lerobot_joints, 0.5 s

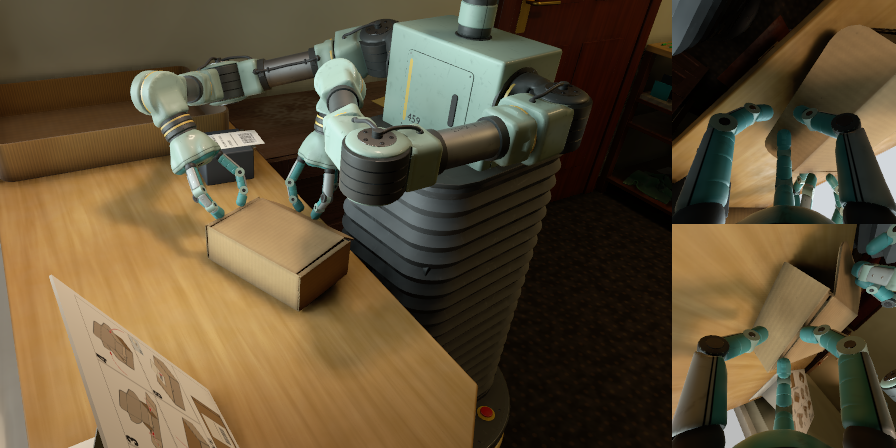R joints 66 42 -57 92 -102 101 90, 489 -123 918, -17 66 -73, -19 71 68, 43, tips 0 -29 147, 25 15 147, -26 14 147. L joints 88 -2 -88 122 -150 132 149, 338 -59 901, 27 7 -96, 25 96 14, 28, tips 0 21 147, 20 -11 147, -19 -11 146. Torso joints 302. Base. Camera 898 682 1482, -54 -64 -55, -79 61 6
{"right_j1.pos": 65.8, "right_j2.pos": 41.5, "right_j3.pos": -56.8, "right_j4.pos": 92.5, "right_j5.pos": -102.4, "right_j6.pos": 101.5, "right_j7.pos": 90.1, "right_grip.pos": 30, "right_thumb_x.pos": 0.0, "right_thumb_y.pos": -29.1, "right_thumb_z.pos": 146.8, "right_index_x.pos": 25.2, "right_index_y.pos": 15.0, "right_index_z.pos": 146.8, "right_middle_x.pos": -25.6, "right_middle_y.pos": 14.5, "right_middle_z.pos": 146.6, "left_j1.pos": 88.2, "left_j2.pos": -2.2, "left_j3.pos": -88.0, "left_j4.pos": 122.2, "left_j5.pos": -149.8, "left_j6.pos": 132.2, "left_j7.pos": 148.8, "left_grip.pos": 19, "left_thumb_x.pos": 0.0, "left_thumb_y.pos": 21.1, "left_thumb_z.pos": 146.5, "left_index_x.pos": 19.9, "left_index_y.pos": -11.4, "left_index_z.pos": 146.7, "left_middle_x.pos": -18.6, "left_middle_y.pos": -10.6, "left_middle_z.pos": 146.1, "t1.pos": 302.1, "forward.pos": 0.0, "left.pos": 0.0, "turn_left.pos": 0.0}

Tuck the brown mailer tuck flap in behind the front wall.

{"right_j1.pos": 67.6, "right_j2.pos": 42.0, "right_j3.pos": -57.0, "right_j4.pos": 92.7, "right_j5.pos": -102.5, "right_j6.pos": 102.9, "right_j7.pos": 90.4, "right_grip.pos": 69, "right_thumb_x.pos": 0.0, "right_thumb_y.pos": -55.3, "right_thumb_z.pos": 146.4, "right_index_x.pos": 55.4, "right_index_y.pos": 23.5, "right_index_z.pos": 144.8, "right_middle_x.pos": -55.4, "right_middle_y.pos": 27.0, "right_middle_z.pos": 145.0, "left_j1.pos": 91.0, "left_j2.pos": -2.6, "left_j3.pos": -84.9, "left_j4.pos": 122.6, "left_j5.pos": -147.1, "left_j6.pos": 134.1, "left_j7.pos": 148.3, "left_grip.pos": 21, "left_thumb_x.pos": 0.0, "left_thumb_y.pos": 25.1, "left_thumb_z.pos": 147.5, "left_index_x.pos": 19.8, "left_index_y.pos": -11.5, "left_index_z.pos": 146.7, "left_middle_x.pos": -18.7, "left_middle_y.pos": -10.5, "left_middle_z.pos": 146.1, "t1.pos": 301.9, "forward.pos": 0.0, "left.pos": -0.1, "turn_left.pos": 0.0}
